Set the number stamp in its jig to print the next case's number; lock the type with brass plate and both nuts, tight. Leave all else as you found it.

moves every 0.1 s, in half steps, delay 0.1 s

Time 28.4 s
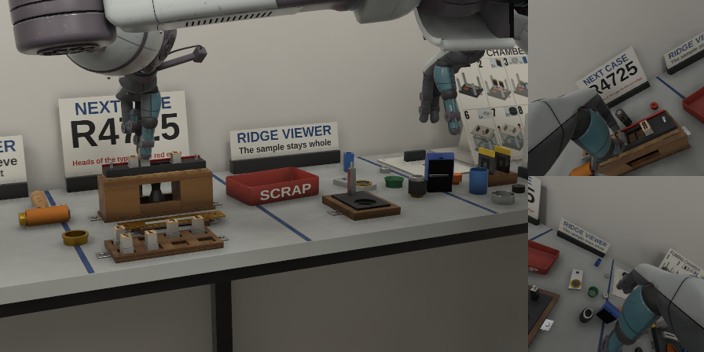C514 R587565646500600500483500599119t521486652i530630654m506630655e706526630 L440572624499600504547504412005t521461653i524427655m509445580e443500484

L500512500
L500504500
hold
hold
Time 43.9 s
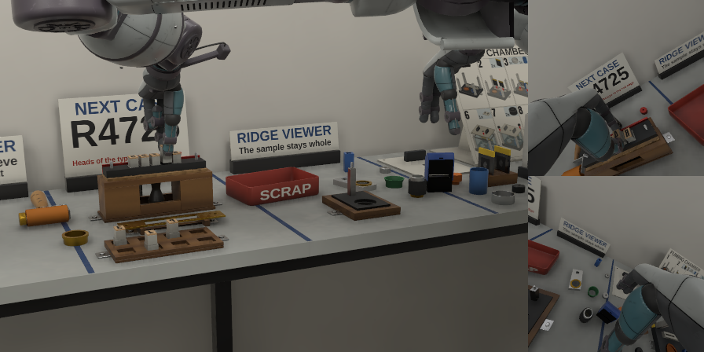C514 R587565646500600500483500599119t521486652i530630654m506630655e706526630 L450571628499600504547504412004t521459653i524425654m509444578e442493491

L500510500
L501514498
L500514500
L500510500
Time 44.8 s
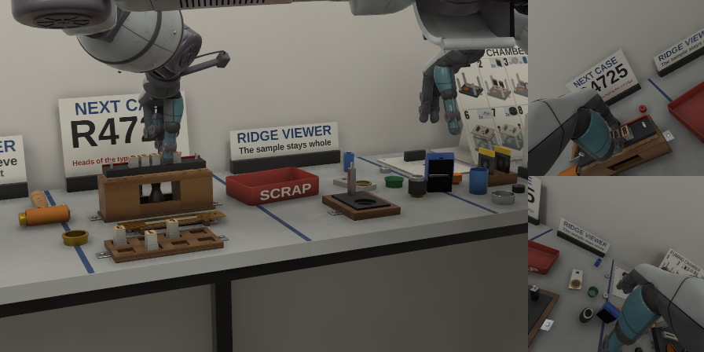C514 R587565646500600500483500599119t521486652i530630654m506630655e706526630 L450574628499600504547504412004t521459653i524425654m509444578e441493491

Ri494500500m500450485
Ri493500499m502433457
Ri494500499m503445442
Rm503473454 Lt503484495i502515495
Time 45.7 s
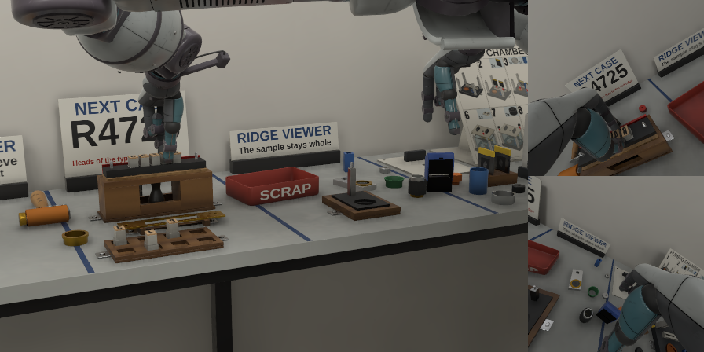C514 R587565646500600500483500599086t521486652i521629653m508555593e706526630 L450574628499600504547504412004t522459653i524425654m509444578e442493491

Rt500505501i500488502 L500502500t501495499i501505499
Rt500508501i500486501 Lt500501500i500499500
Rt500510501i500488500
Rt500510500i500490500
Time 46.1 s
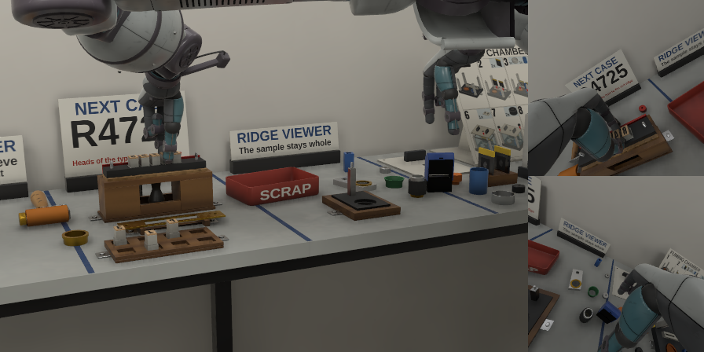C514 R587565646500600500483500599070t522494653i521614654m508555593e706526630 L450574628499600504547504412007t521461653i524424654m509444578e441493491

Rt500510500i500490500 L500498500t500501500i499499500
Rt500511500i500489500 L501476498t500502500i499497500
Rt500511500i500489500 L501454492t501501500i500498500
Rt500512500i500489500 L509450463500502500500t500504500i499495500m500500502
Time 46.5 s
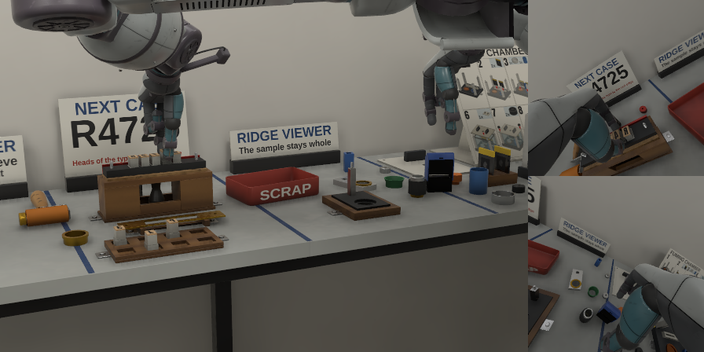C514 R587566646500600500483500599053t522505653i521602654m508555593e706526630 L450571627499600504547504412009t521463653i523422654m509444578e442493491

Rt500512500i501489500 L519466430497504501500t500508500i499492500m500501507e526582416
Rt500511500i501489500 L522490408497504501500t500511500i499490500e539594404
Rt500510500i501491500 L522512404498506499500i499492500m500500507e549590401
Rt500510500i500496500 L519544418498506499500m500500507e548572415
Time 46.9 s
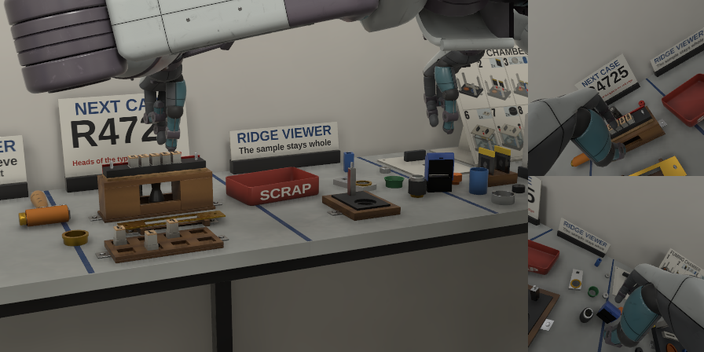C514 R587565646500600500483500599031t522520653i522588654m508555593e706526630 L454566609499600504544504410023t521472653i522412654m509445585e449514469

Rt500510500i500497500 L514572437m500500507e539548438
Rt500501500i500497500 L510590465498502499500
Rt501510498i502485497m500500497 L504592489
Rt500501500i500499500m500500501 L501578498
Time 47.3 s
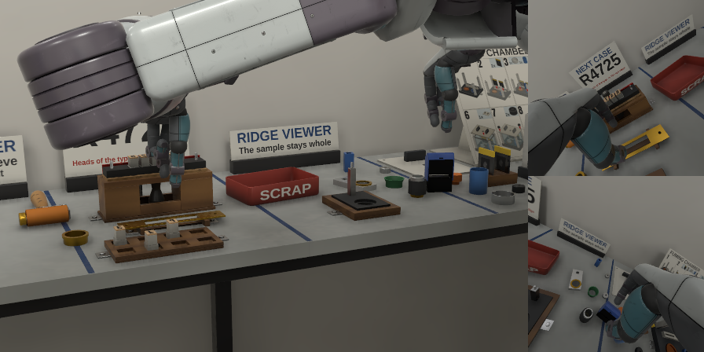C514 R587565646500600500483500599020t522528653i523582654m508555592e706526630 L456583601499600503543503410026t521474653i522410654m509445592e455522460

Ri500502500m500500501 L500556500
Rt500509499i501495499m500500499 L500528500
Rt499499501i499503501m500500501 L501508498
Rt500503500i500499500m500499500 Le497494501
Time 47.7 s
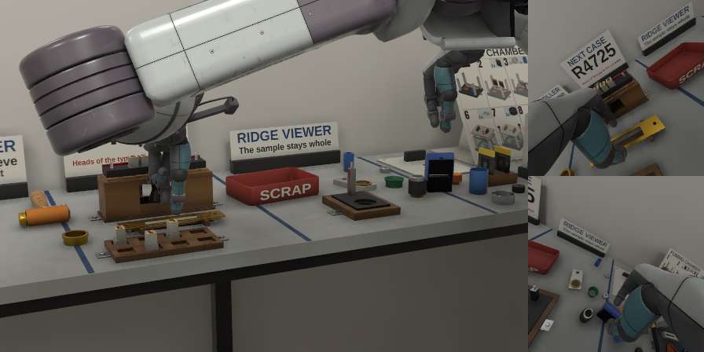C514 R587565646500600500483500599011t522535652i524578653m508555592e706526630 L456591600499600503543503410026t521474653i522410654m509445592e455523461

Rt500496501i499507502m500500501 Lm499500501
hold
L499502502
Rt500499500 L499512502
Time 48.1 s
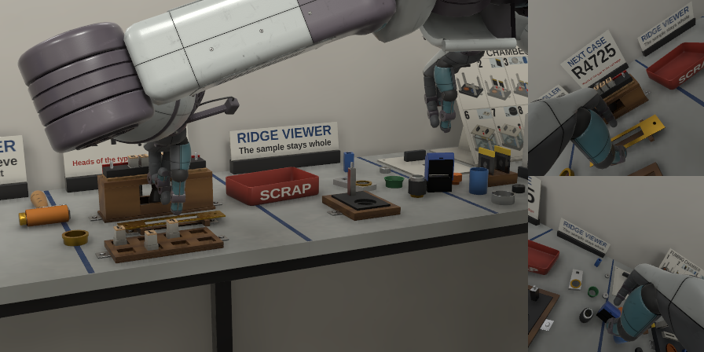C514 R587565646500600500483500599018t522532653i523584655m509554593e706526630 L456591601499600503543503410026t521474653i522410654m508445593e454522461

L500524500
L500528500
L497524501
L497520501
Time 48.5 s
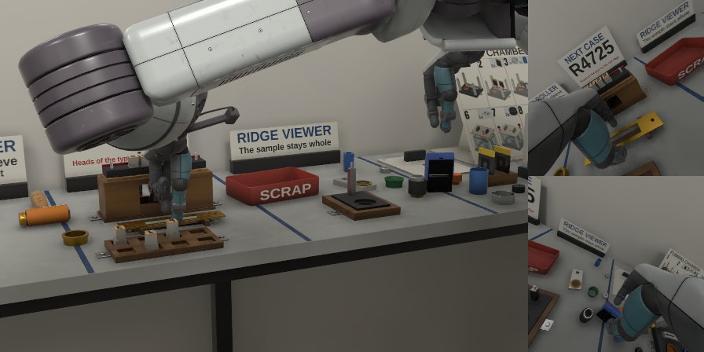C514 R587565646500600500483500599018t522531653i523584655m509554593e706526630 L456596601499600502543503410026t521474653i522410654m508445593e454523462

L500518500t500499500i500501500
Lt500496500i500504500
hold
L500500500t500496500i500504500
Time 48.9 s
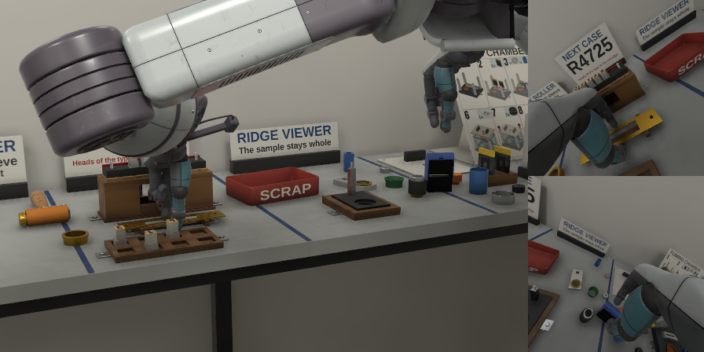C514 R587565646500600500483500599018t522531653i523584655m509554593e706526630 L455598601499600503543503410023t522472653i522412655m508445593e454523462

L500502500t500497500i501504500
Lt500502500i501504500
Li501504500
Lt500499500i500501500
Lt500493499i500505499m500500498
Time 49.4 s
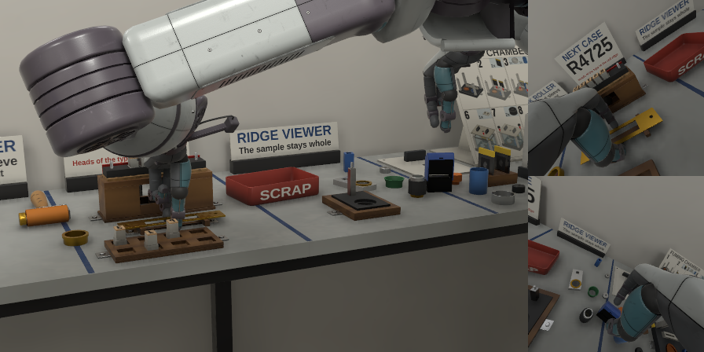C514 R587565646500600500483500599018t522531653i523584655m509554593e706526630 L455599601499600503543503410021t521472653i523416655m508445593e454523462

Lt501488498i501509498m501501496
Lt501488498i501510498
Lt501489498i501511497m500500496
Lm500500496
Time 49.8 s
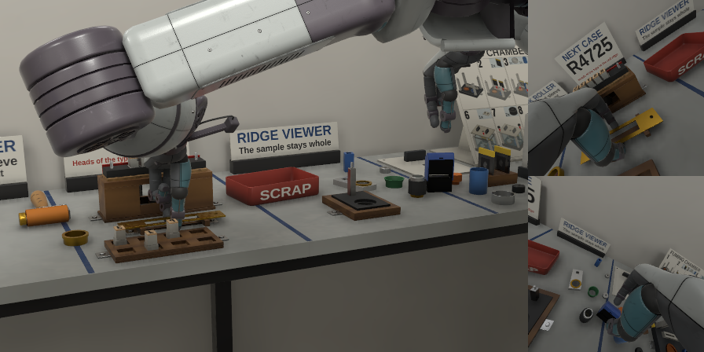C514 R587565646500600500483500599018t522531653i523584655m509554593e706526630 L455599601499600503543503410017t522469653i523417655m509446589e454523462

Lm500500496
Lt501489498m500500496
L500496500
L500478500m500500496
